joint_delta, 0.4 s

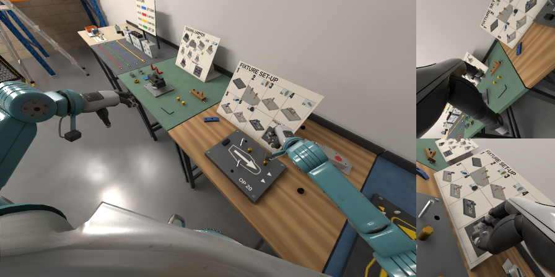R joints 31 33 -45 112 2 -63 50, 533 -152 107, 35 5 -93, 93 10 36, 16, tips 15 31 124, 24 61 125, 6 62 125. L joints -18 54 39 132 63 -66 -14, 398 418 242, 36 18 -91, -85 46 -25, 96, tips 15 12 123, 21 -106 124, 4 -106 125. Torso joints 405. Base. Camera 112 19 575, 60 16 -78, 26 -97 0

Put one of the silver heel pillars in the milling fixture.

R634351457320624400411485t501516495i498491497m500492497 L499499500500500501499500 B500500500
